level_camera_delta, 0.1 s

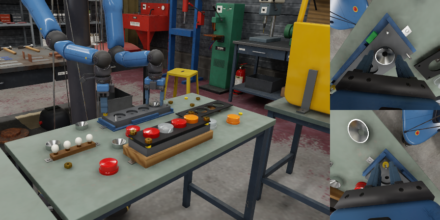R -257 457 1204, 0 100 0, -14 0 99, 26. L -37 469 1351, 0 100 0, 98 0 -21, 63. Base. Camera 525, 1 35 94, 100 -3 0

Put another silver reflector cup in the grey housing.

R476487483500500500540 L499491500500500500500
